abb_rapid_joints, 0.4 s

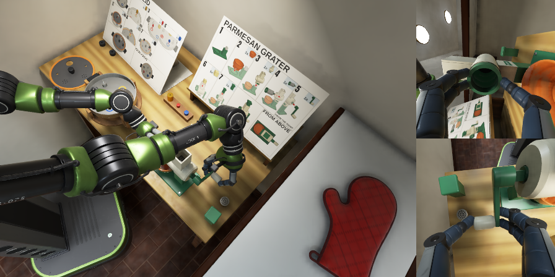R joints -10 45 37 -42 -92 -109, 645 -209 115, -36 -12 -93, -38 93 3, 39, tips 0 -27 144, 12 29 146, -12 29 146. L joints -16 -1 86 46 -56 -68, 528 -85 140, 40 -92 2, 1 -2 -100, 50, tips 0 33 145, 12 -35 146, -12 -34 146. Torso joints 749. Camera 442 -413 961, 25 37 -90, 92 -38 10
T_ROB_R: MoveAbsJ [-9.5,44.7,37.3,-42.0,-92.3,-108.8], vmax, fine, tool0;
T_ROB_R: g_MoveTo 38.6;
T_ROB_R: Set_thumb [0.0,-27.0,144.1];
T_ROB_R: Set_index [11.5,28.5,146.4];
T_ROB_R: Set_middle [-11.5,28.8,146.2];
T_ROB_L: MoveAbsJ [-15.7,-1.0,85.8,46.4,-56.4,-67.6], vmax, fine, tool0;
T_ROB_L: g_MoveTo 50.2;
T_ROB_L: Set_thumb [0.0,32.9,144.5];
T_ROB_L: Set_index [11.5,-34.7,146.2];
T_ROB_L: Set_middle [-11.5,-34.1,146.5];
Set_torso [748.9];

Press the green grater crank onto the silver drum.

T_ROB_R: MoveAbsJ [-9.9,44.3,38.1,-41.7,-93.0,-108.7], vmax, fine, tool0;
T_ROB_R: g_MoveTo 23.4;
T_ROB_R: Set_thumb [0.0,-1.9,135.0];
T_ROB_R: Set_index [11.5,5.5,139.4];
T_ROB_R: Set_middle [-11.5,5.8,139.2];
T_ROB_L: g_MoveTo 35.3;
T_ROB_L: Set_thumb [0.0,0.8,133.5];
T_ROB_L: Set_index [11.5,-4.8,137.2];
T_ROB_L: Set_middle [-11.5,-3.2,136.5];
